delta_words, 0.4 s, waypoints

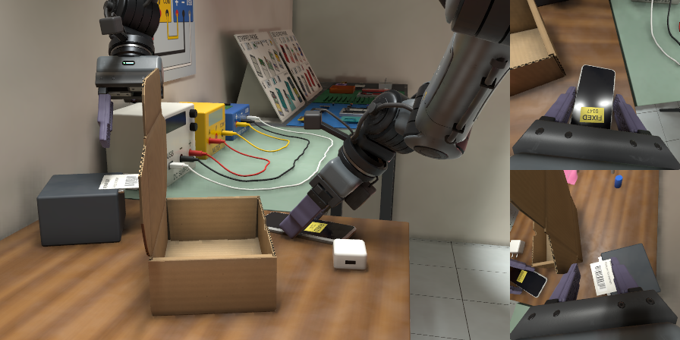R -184 165 815, 5 81 -58, -100 0 -8, 57. L 72 293 818, -56 77 31, 49 1 87, 69. Base. Camera 312, 0 26 97, 100 0 0

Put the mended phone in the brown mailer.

R right 0 L left 36 up 76 near 14 cw 16 close 15 B500500500
